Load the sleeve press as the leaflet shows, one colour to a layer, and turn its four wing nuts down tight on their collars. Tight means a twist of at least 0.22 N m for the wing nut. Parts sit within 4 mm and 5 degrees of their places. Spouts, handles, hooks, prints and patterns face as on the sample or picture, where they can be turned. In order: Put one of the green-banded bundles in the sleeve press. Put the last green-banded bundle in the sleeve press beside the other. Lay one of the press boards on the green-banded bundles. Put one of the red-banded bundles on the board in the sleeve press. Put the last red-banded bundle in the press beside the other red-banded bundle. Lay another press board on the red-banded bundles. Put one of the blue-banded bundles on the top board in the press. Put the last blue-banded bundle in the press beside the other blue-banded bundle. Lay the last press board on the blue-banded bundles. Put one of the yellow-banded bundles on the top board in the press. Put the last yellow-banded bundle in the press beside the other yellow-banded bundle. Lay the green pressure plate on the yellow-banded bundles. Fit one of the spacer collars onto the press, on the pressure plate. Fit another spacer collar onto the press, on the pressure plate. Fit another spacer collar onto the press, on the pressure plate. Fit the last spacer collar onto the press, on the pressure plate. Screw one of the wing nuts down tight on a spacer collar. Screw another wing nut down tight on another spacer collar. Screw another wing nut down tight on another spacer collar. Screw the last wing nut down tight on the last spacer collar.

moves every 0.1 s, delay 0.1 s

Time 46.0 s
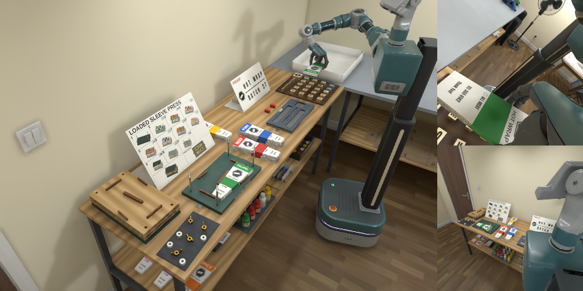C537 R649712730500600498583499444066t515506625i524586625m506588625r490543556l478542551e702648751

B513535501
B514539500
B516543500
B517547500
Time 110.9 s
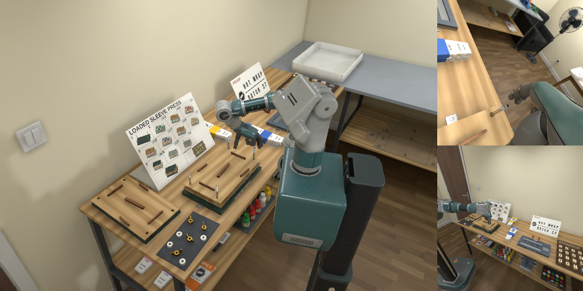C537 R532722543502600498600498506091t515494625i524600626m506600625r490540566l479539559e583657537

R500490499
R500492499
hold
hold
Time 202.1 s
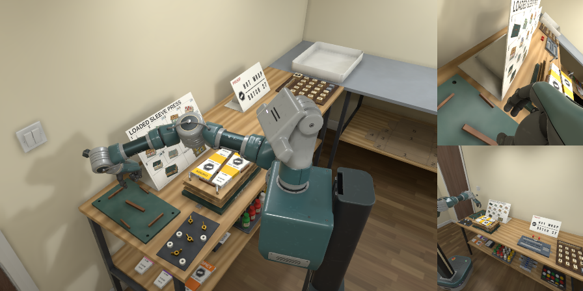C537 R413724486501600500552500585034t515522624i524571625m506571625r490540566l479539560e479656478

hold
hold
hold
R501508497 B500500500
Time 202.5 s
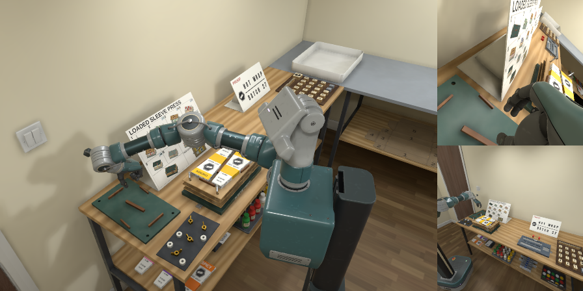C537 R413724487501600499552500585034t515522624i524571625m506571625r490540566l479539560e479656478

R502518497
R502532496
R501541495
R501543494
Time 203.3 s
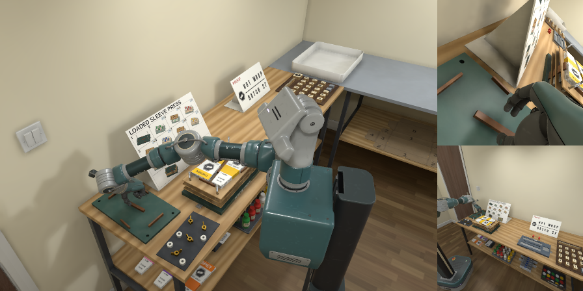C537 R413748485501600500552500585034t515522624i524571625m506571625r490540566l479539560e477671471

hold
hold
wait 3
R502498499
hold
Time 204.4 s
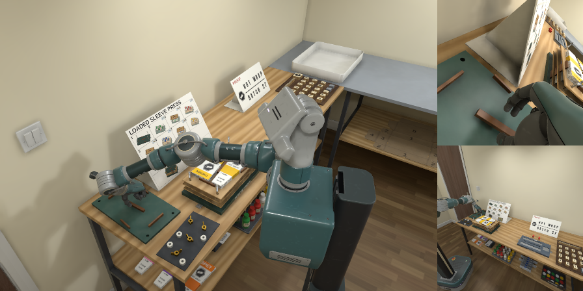C537 R413749485501600500552500585034t515522624i524571625m506571625r490540566l479539560e477671471

R502516498i500496500
R502512499t500504500i500496500m500496500
R502507499t500501500i500499500m500499500
Rt500508498i500496499m500496499r500500498l500500499
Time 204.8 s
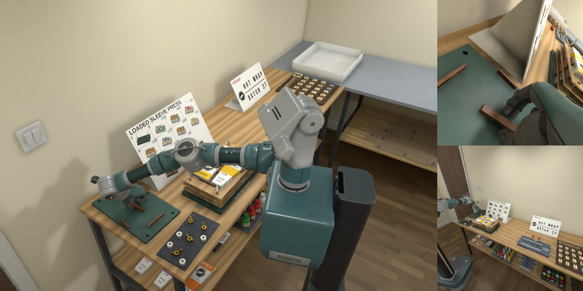C537 R413754485501600500552500585024t515528624i524566625m506566625r490540566l479539560e477675468

Rt499500500i500501500m500499500r500500499l500499500
Rt500508499i499496500m500496499r500500499l500500499
Rt501514496i499493498m500493497r500500497l500500497
Rt502520493i499489497m499490496l501500497
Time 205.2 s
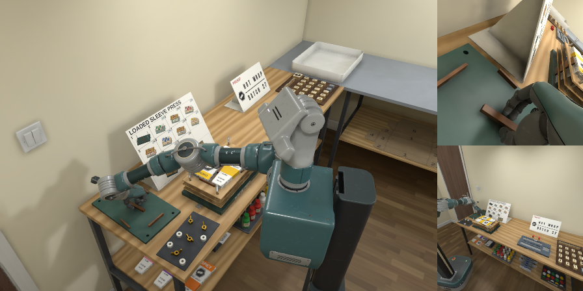C537 R413755485501600500552500585011t515535623i523562624m506561624r490540564l479539558e477675468

Rt502517493i499491497m499492497r500500497l501501497
Rt502515494i499493498m499492497r500500497l501501498
R502498500i499493498l500501498
R502490500t502515494i499492498m500491497r500501497l500500498
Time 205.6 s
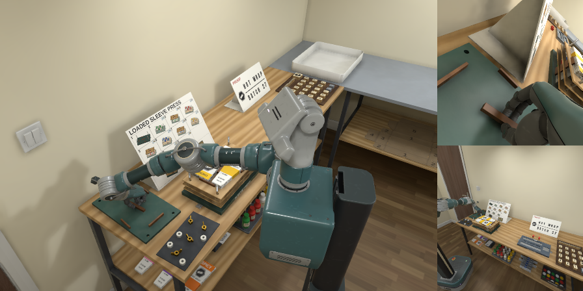C537 R413755485501600500552500585007t515538622i523560624m505560623r490540560l479540555e477675468

R501480499t502516494l500500498
R500464499t502517494i499491498m500490497r500501497l500501498
R501451499
R502442498t501518493i499489496m500489495r500501498l500501498
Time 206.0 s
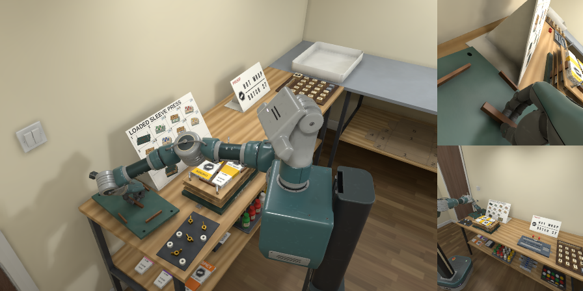C537 R413743485501600500552500585007t516537623i523560625m506559625r490541557l478541552e477667473

R504441497
R507441495500501500500
R511443493500502500500t501520492r499502499
R518446488500504500500e508463510
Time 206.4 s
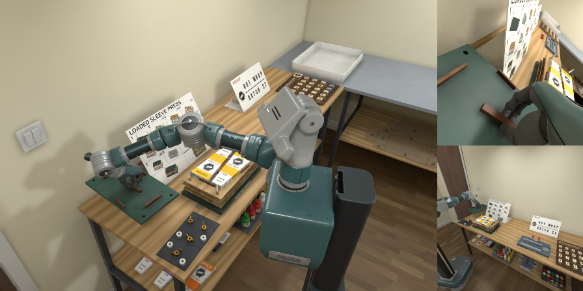C537 R415720483501600499553500585007t516537623i524559624m507559625r490542556l478541551e480653480

R526452483500505500500e509458508
R534460477500507500500e512455506
R540469473500509499500e514462506
R545480470500510499500e513472507
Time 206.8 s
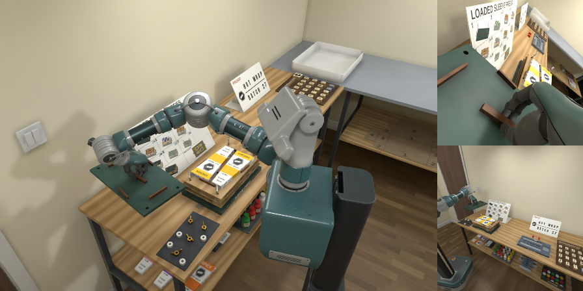C537 R428704475500600500561500579007t516537623i524559624m507559625r490543555l478542551e486635484

R547488469500510499500e513475506
R549494468500511499500e512480505
R549498468500513499500e511486506
R548505470500515499500e508496508
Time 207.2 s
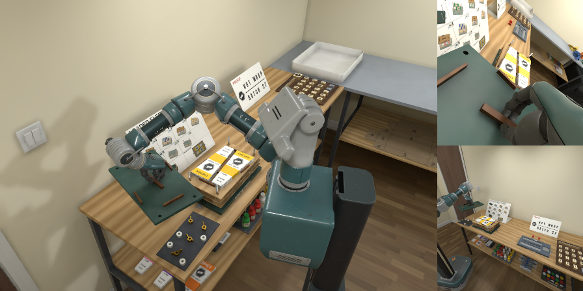C537 R447701463501600500572499569007t516537623i524559624m507559625r490543555l478542551e491626487

R544511476500517499500e506501509
R535519490499519499500
R526524506499520499500
R523522522499520499500
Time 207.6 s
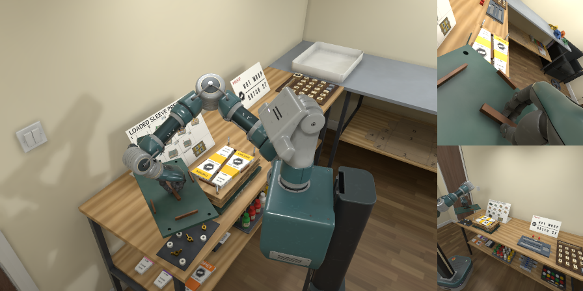C537 R462708459501600500587499549007t516537623i524559625m507559625r490543555l478542551e495628493

R525515531500520500500e525515533
R528508537500520500500
R529505540500520500500
R529502541500519500500i498490497m498488494
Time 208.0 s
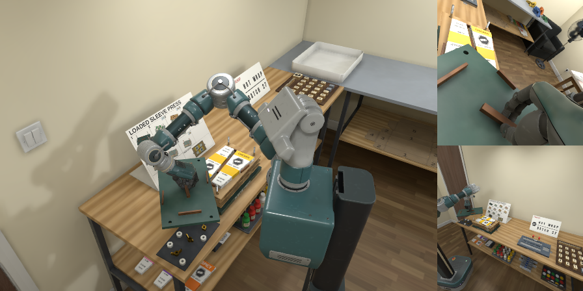C537 R472713474501600499597499523007t516537623i524559624m507559625r490543555l478542551e507633507

R530501542500519499500
R530500544500519499500
R531500545501520500500e548508523
R531499546501520500500
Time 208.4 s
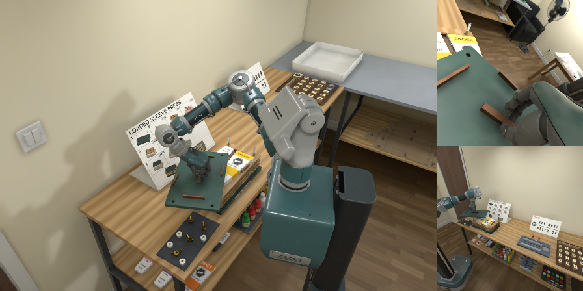C537 R484714492502600498600498496007t516537623i523559625m506558624r490543555l478542551e526637519

R531498545500519500500e549518518
R531499545500519499500e550526516
R531499545501519499500e546523511
R529499542501518499500
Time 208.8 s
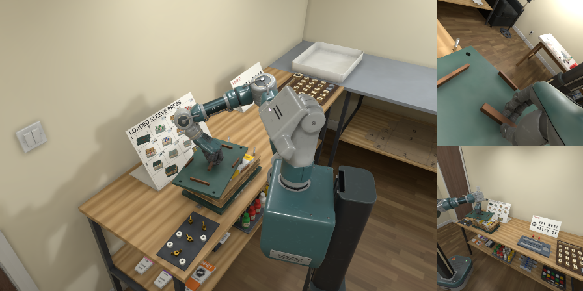C537 R497715512502600497595498469007t516537623i523559625m506558624r490543555l478542551e547646525

R525499537501516500500
R519501526500512500500
R512503516501507500500
R505502506501503500500
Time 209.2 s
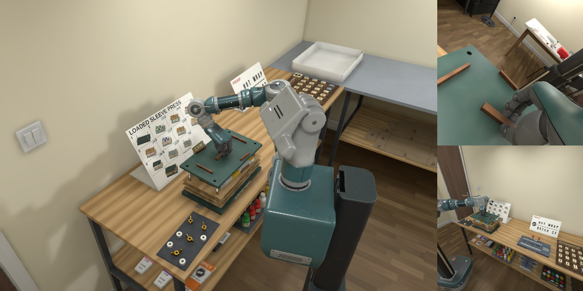C537 R505716524501600497588498452007t516537623i523559625m506558624r490543555l478542551e557650526

hold
hold
R501498498
hold
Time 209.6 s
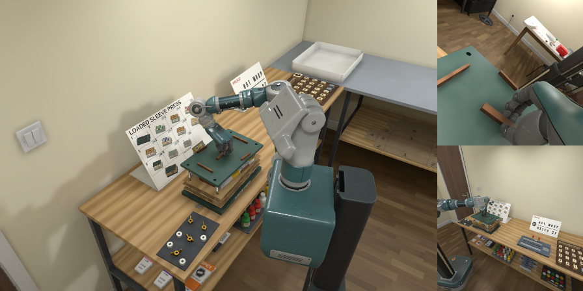C537 R505716524501600498587498451007t516537623i523559625m506558624r490543555l478542551e557651526

hold
R500501499500498498500
R500504499499496497500
R499504498499495498500
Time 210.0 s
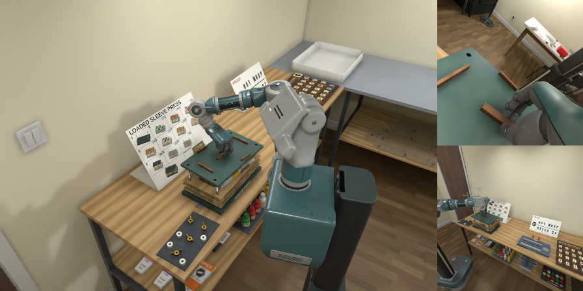C537 R505718525503600497589496454007t516537623i523559625m506558624r490543555l478542551e555650526

R500502498499497499500
R501500498500498499500
Rt501520492
hold
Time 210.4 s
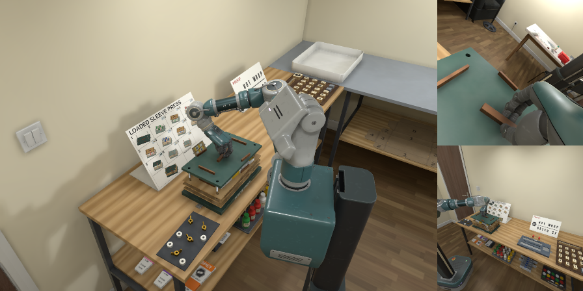C537 R505719524505600497590494457007t516537623i523559625m506558624r490543555l478542551e554650526

hold
R500497499501500500500
R500497498502500500500
R500497498502500499500
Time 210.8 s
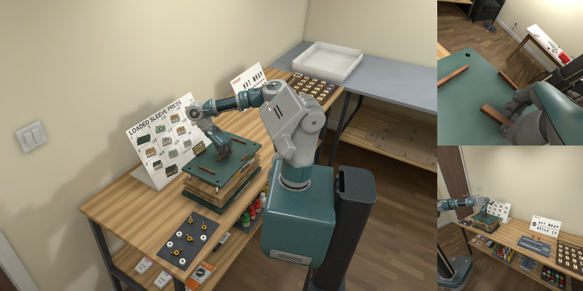C537 R504719524505600498590494457007t516537623i523559625m506558624r490543555l478542551e554650526

hold
R500498499501500500500
hold
hold
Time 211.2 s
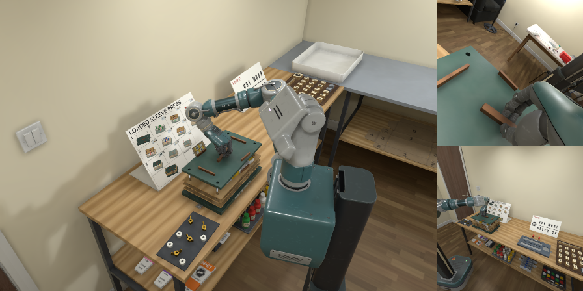C537 R504719525506600499590495457007t516537623i523559625m506558624r490543555l478542551e553650526

hold
R501497498
R502497498
hold
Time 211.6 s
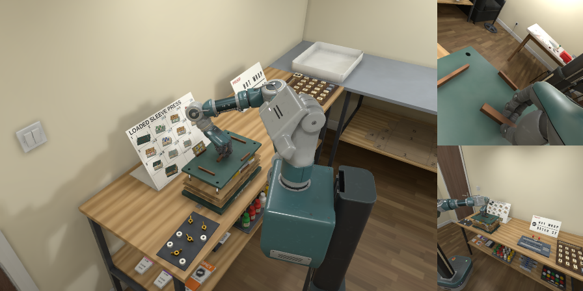C537 R504719524506600499590495457007t516537623i523559625m506558624r490543555l478542551e553650526

R501498498499500500500
hold
Rt500519492
hold
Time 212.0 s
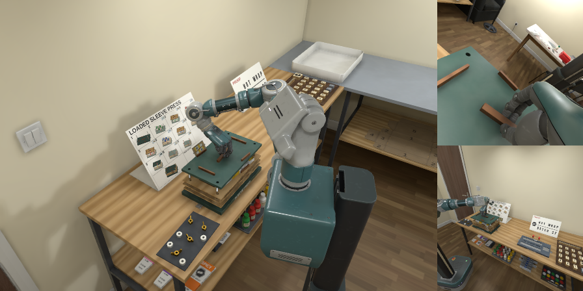C537 R504719524506600498590494457007t516537623i523559625m506558624r490543555l478542551e553650526

hold
R501498499501501500500
R501500499
R501502499
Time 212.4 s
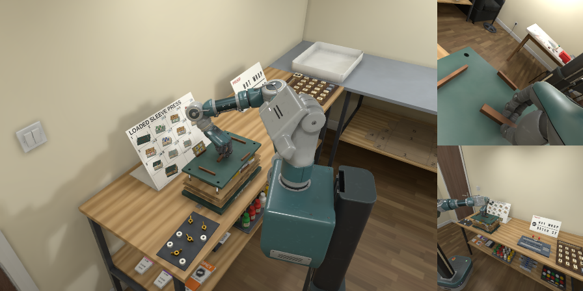C537 R504719524506600499590494456007t515537623i523558625m506558624r490543555l478542551e553650526

R501505498
R501505498
R501505498
R501502499
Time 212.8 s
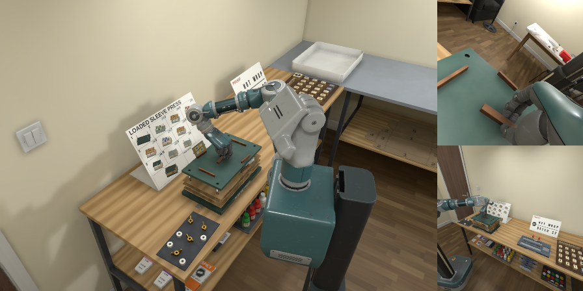C537 R505722524506600499590494456007t515537623i523558625m506558624r490543555l478542551e553650526

hold
hold
hold
R500504498500501501500
R500511498
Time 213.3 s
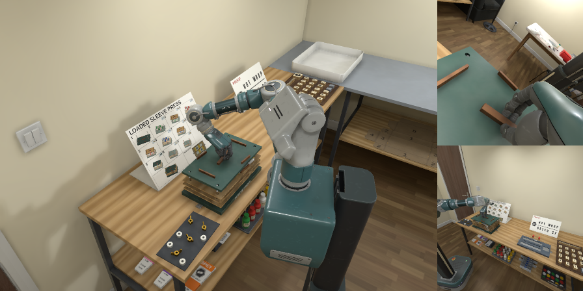C537 R504723524505600499589495456007t515537623i523558625m506558624r490543555l478542551e553651526

R500512499499501500500
R501508499e497505500
R501503498e500507501
Re502503500
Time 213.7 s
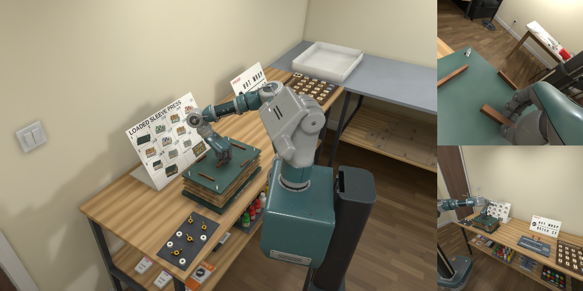C537 R504727524505600498589494455007t515537623i523558625m506558624r490543555l478542551e552653527

hold
R500498499
hold
R500499499t500515495i499492497m500491496
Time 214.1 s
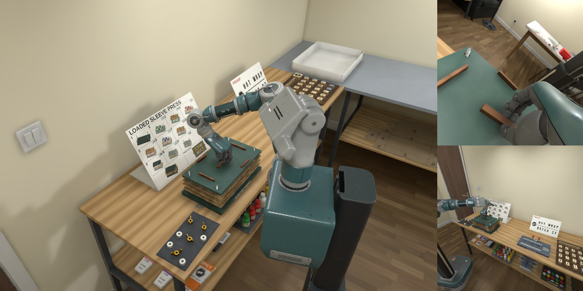C537 R504727524505600498589494455007t515537623i523558625m506558624r490543555l478542551e552652526

R501500498t500505499i500497499m500497499
R501498498t500499500i500501500m500501500
R500492497i500502500
R499485493500501500500t500499500i500502500m500502500
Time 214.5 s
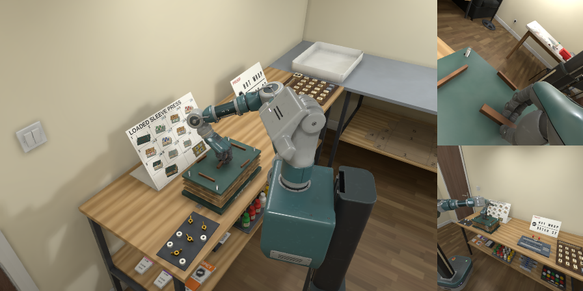C537 R504727524505600498589494455010t515534624i524560625m506559625r490543555l478542551e552652526

R494484479500505501500t500498500i500502500m500502500
R490488464501509501500t500493500i500507500m500507500r500498504l500499503
R485491452501511501500t500493500m500507500
R484494446500512501500t500494500r500498507l501498506
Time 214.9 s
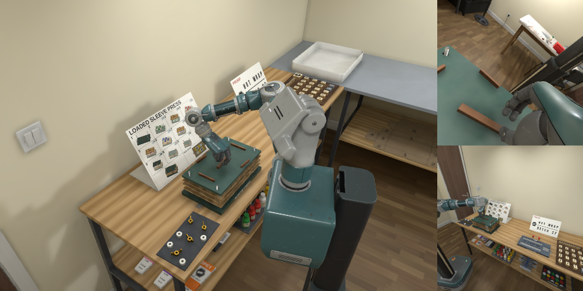C537 R500721512504600499584496446021t515529624i524566625m506565625r490541559l478541553e551651526

R484496444500513501500t500497501r500500504l501499504
R486498444500514501500r500500504l500500503e485493498
R488501444500515501500l500500502e488498499
R491505443500516501500r500500502e488504499
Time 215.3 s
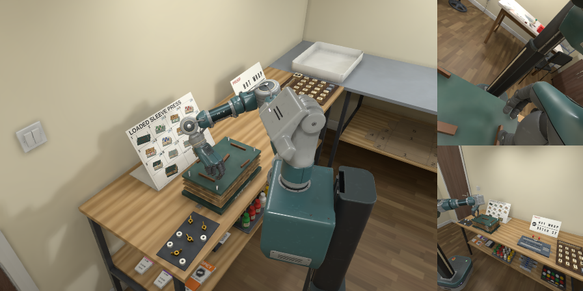C537 R494720489503600499572497431026t515526625i524567625m506567625r490541564l478540558e545649526

R493508443499517501500r500500502l501500501
R493508443499518502500l501500501
R491505444500519502500r500499501
R489503445500519501500
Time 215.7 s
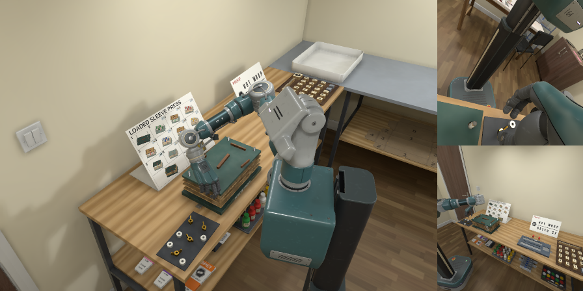C537 R491723467501600499553498415026t515526625i524567625m506567625r490541566l479539559e539651525

R488506447500520501500
R488514452500520501500e478499495
R491529463500517501500
R494542475500514501500
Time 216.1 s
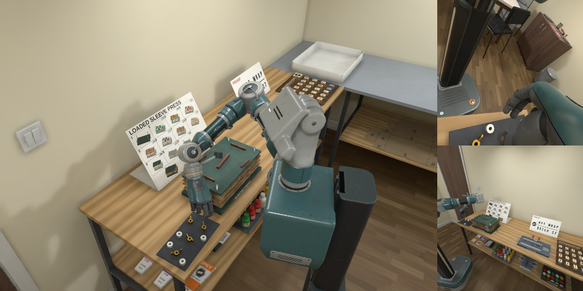C537 R486729448501600500530499404026t515526625i524567625m506567625r490540566l479539559e529651522

R497548488500510501500
R500544496500506501500
R501533499500503501500
R501521499500502501500
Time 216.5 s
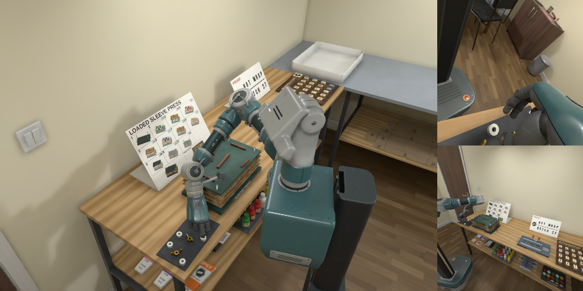C537 R486746445501600500520500402026t515526625i524567625m506567625r490540566l479539559e523658520

R500510499
hold
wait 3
R501500499
R500500499
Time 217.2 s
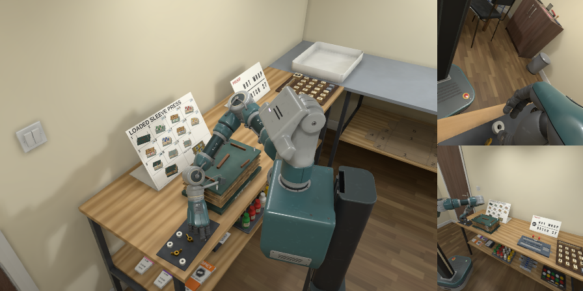C537 R486749445500600500519500402026t515526625i524567625m506567625r490540566l479539559e523659520

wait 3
R501501499500498500500
R501501499500496500500
R500502499500492500500
R500503499500489500500
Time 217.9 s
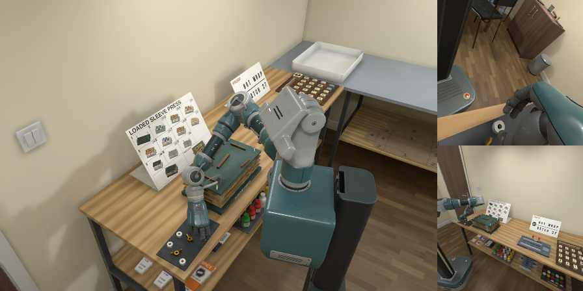C537 R486749446500600500523500403026t515526625i524567625m506567625r490540566l479539559e522659520

R500505499500487500500
R500506499500487500500
R500508499500489500500
R501511499500493500500e490503495
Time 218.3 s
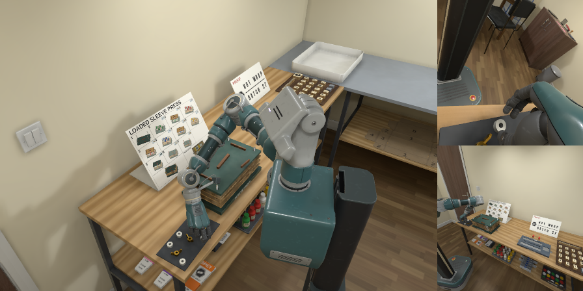C537 R485752446501600499539499408026t515526625i524567625m506567625r490540566l479539559e517662517

R501512499e493505496
R500511499501499501500e497506498
R501507499e499505499
Re500501500
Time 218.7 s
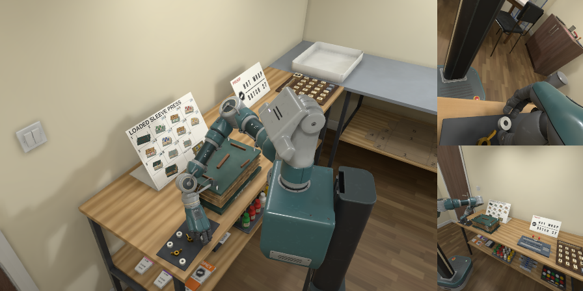C537 R485756446500600500544500410026t516526625i524567625m506567625r490540566l479539559e515663516

hold
Rt499499500
Rt499503500i500498500m500498500
R501501499t500505500i500496500m500496500
Ri500496500
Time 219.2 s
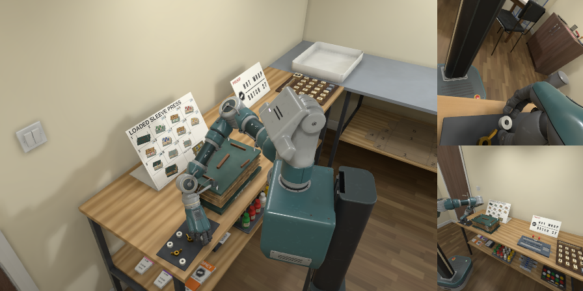C537 R485756446500600500544501410023t515527625i524565625m506565625r490540566l479539559e515663516

Rt500506499i500496500m500496500
Rt499506499i500496500m500496500
R502501498t499506499i500496500m500496500
R502499498i500495500m500496500
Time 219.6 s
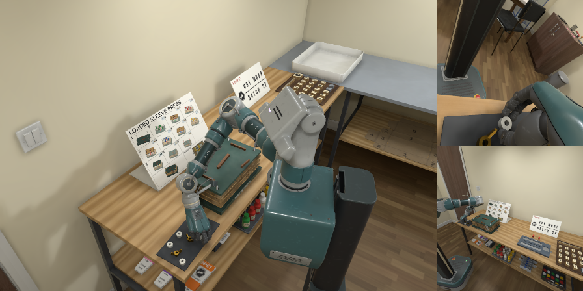C537 R485756446500600500544501410017t515529625i524561625m506561625r490540566l479539559e515663516

R502493498t500501500i500501500m500496501
R502483500t501504499i499498499m500499499
R504472507500499500500t501509498i499496499m500498498r500500498l500500499
R507464515500497500500t501511497i499495499m500497498r500500497l500500497
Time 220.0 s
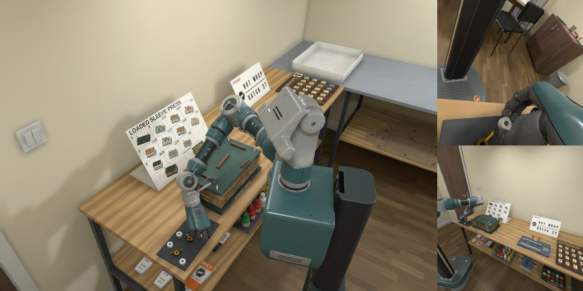C537 R486750447500600500544500410015t515530625i524561626m507560625r490540565l479539559e518660518

R511461524500496500500r500500497l501500497
R514460530500495500500t501510497i499494498m499496498r500500497
R515461534500494500500t501511497i499493498m499495498r500500497l501501498
R514463535500493499500t501512496i499492497m499494497l500500498
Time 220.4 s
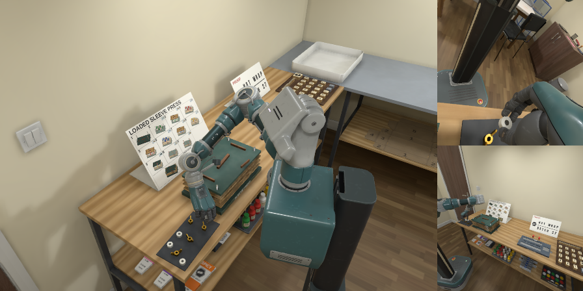C537 R491734459499600499550500413014t515531624i524560626m506560625r490540562l479540556e533654524

R513465537500493499500r500500497l500500498
R513467539501494499500l500500498e535493505
R515470542501494500500t500512497i498494498r500501497l500501498
R516473543501493500500
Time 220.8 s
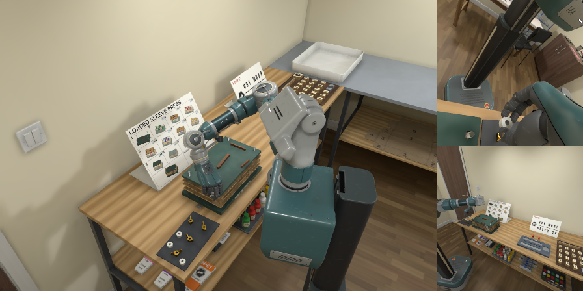C537 R496720475499600499558500418013t515531624i524559625m505559624r490540558l479540553e548651526

R515478540500493499500
R513482534500494499500i499494498r500501499l500501499
R509487525501496499500
R506492516501497499500
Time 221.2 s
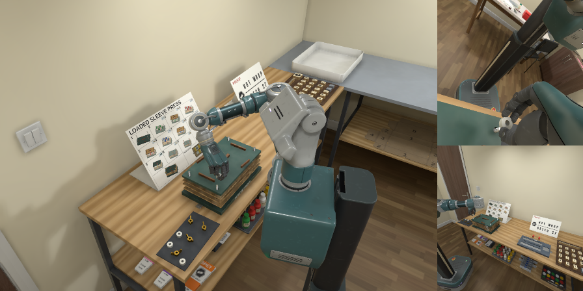C537 R501713489499600498564499423013t515531624i524559625m505559624r490541557l478541552e558653527

R503496507m501495498r500501499
hold
hold
hold
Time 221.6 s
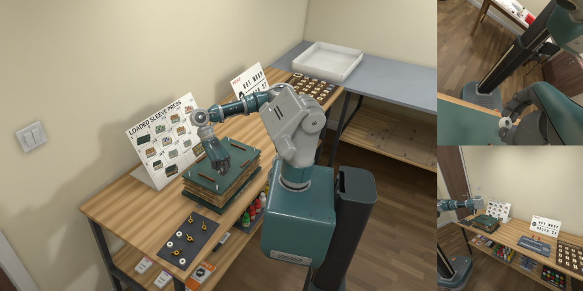C537 R502712491500600499565499424013t515531624i524559625m506559625r490542556l478542551e559653527

B499498500
B498493500
B495486500
B492478500
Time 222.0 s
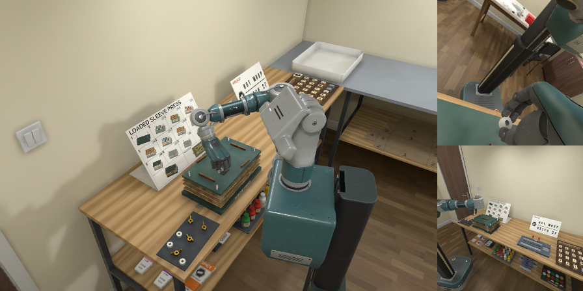C537 R503712493500600499565499424013t515531624i524559625m506559625r490542556l478542551e560653529

B489470500
B486463500
B484458500
B483455500
